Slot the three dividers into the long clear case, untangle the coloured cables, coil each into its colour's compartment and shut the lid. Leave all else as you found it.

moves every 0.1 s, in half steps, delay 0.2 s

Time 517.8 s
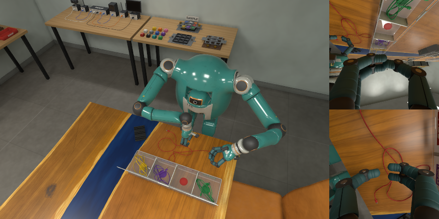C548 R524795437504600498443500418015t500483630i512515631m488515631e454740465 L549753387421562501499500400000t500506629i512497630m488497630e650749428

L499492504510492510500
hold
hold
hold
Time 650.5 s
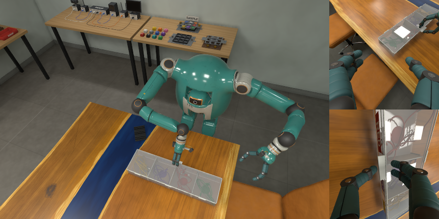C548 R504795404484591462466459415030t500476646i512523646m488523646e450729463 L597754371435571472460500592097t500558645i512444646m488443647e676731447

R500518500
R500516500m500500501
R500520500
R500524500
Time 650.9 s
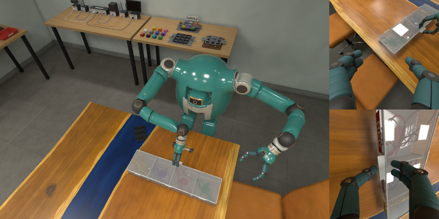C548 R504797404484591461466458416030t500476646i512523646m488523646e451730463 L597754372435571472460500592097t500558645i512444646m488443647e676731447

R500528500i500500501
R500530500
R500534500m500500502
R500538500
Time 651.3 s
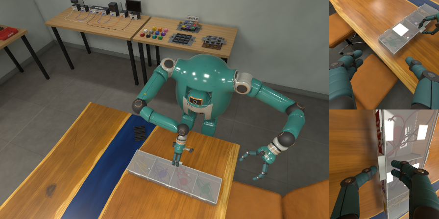C548 R504797404483590460466457417031t500476646i512523646m488523646e451730463 L597755372435571472460500592097t500558645i512444646m488443647e676731447

R499502496501500499500i500499502 L499502496
Rm500499503
hold
R500504500
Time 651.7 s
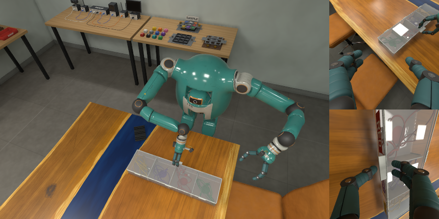C548 R505797404483590459466455417031t500476646i512524647m488524647e451730463 L597755372436571472460500592097t500558645i512444646m488443647e676731447

Rm500499501
Ri500500499
R501502504t500494500i500506499m500505500
R504498515t500485500i500515499m500516499
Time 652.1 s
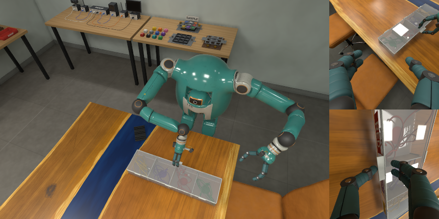C548 R505796404483590459466456417031t500476646i512523648m488524648e451730463 L597755372435571472460500592097t500558645i512444646m488443647e676731447

R510492530t500481500i500519500m500523498
R516490544m500516499
R515488551m500507499
R506482556
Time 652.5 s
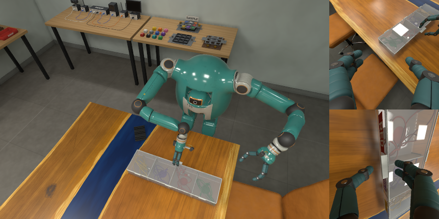C548 R506795408484590460466457417062t500461646i512538647m488540647e450730464 L596755371435571472460500592097t500558645i512444646m488443647e676731447

R491468550m500499500
R468450533501500501500 L500502500
R451436519
R444432515
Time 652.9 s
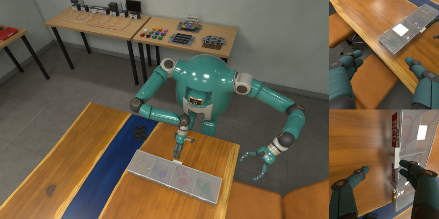C548 R506789419484590460466457417070t500456646i512542647m488543647e444726467 L596755371435571472460500592097t500558645i512444646m488443647e676731447

R439432519
R437432528
R437434536
R440438545
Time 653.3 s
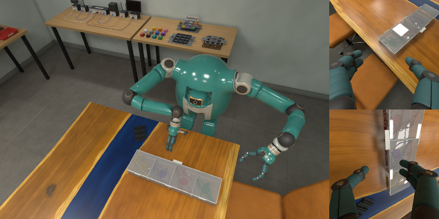C548 R493774424484590460466457417070t500456646i512542647m488543647e433714476 L597755371435571472460500592097t500558645i512444646m488443647e676731447

R450448549
R468466550
R484482540
R493494518
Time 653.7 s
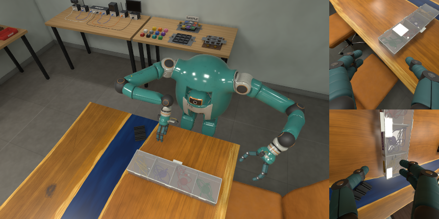C548 R482761434484590460466457417070t500456646i512542647m488543647e423705490 L596755371435571472460500592097t500558645i512444646m488443647e676731447

R499500504
hold
R500500500499500501500
hold
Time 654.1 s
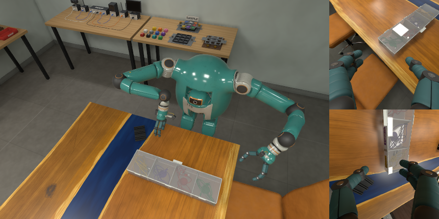C548 R480760438484590460466457416070t500456646i512542647m488543647e422704492 L597755371435571472460500592097t500558645i512444646m488443647e676731447

hold
hold
hold
hold
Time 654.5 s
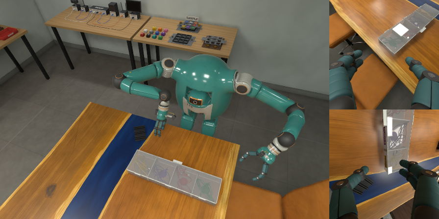C548 R480760438483590460466456417070t500456646i512542647m488543647e422704492 L596755371435571472460500592097t500558645i512444646m488443647e676731447

hold
hold
hold
hold
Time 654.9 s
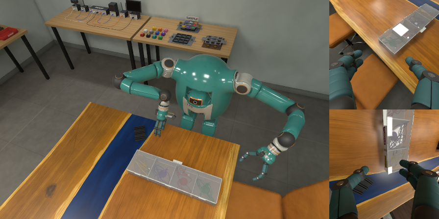C548 R480760438483590460466456417070t500456646i512542647m488543647e422704492 L596755371435571472460500592097t500558645i512444646m488443647e676731447

hold
hold
hold
hold
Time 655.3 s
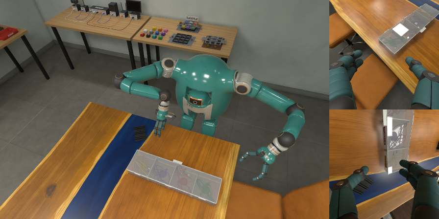C548 R480760438483590460466456417070t500456646i512542647m488543647e422704492 L597755371435571472460500592097t500558645i512444646m488443647e676731447

done
